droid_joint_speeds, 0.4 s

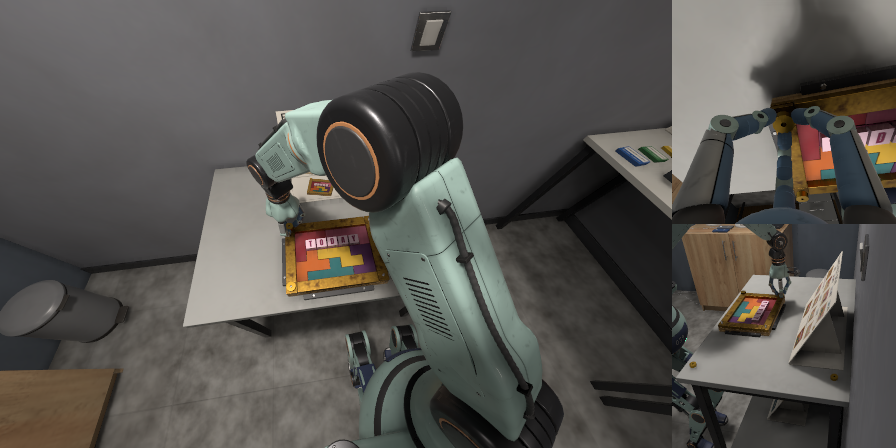R joints -33 34 92 -7 45 169, 432 296 52, 0 1 -100, -66 -75 -1, 20, tips 0 -19 146, 15 9 146, -15 10 146. Torso joints 203. Base. Camera 44 200 656, 52 -7 -85, -14 -99 0

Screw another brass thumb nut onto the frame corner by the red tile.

[0.00, 0.00, 0.01, 0.00, -0.01, -0.06, 0.96, -0.001, -0.014, 0.007, 0.016, 0.008, 0.008, -0.018, 0.010, 0.009, 0.000, 0.000, 0.000, 0.000]
